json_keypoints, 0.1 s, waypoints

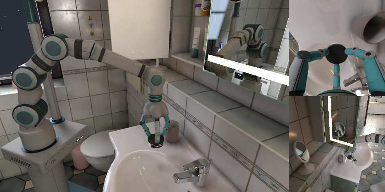R 582 195 964, 5 -7 -100, 100 -7 6, 59, tips 0 -38 178, 35 19 178, -36 20 178. Camera 816 -493 1500, -36 84 -41, 92 38 -2
{"arm": {"points": [575.7, 203.7, 1083.5, 542.6, 197.5, 961.6, 621.7, 192.0, 966.4], "thumb": [0.0, -38.2, 178.0], "index": [34.6, 19.3, 177.8], "middle": [-35.6, 19.8, 178.5]}}

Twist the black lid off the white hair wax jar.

{"arm": {"points": [536.6, 215.9, 1079.5, 511.5, 234.5, 959.1, 563.6, 195.6, 959.8], "thumb": [0.0, -19.0, 169.9], "index": [9.1, 5.6, 165.5], "middle": [-9.1, 5.2, 165.3]}}
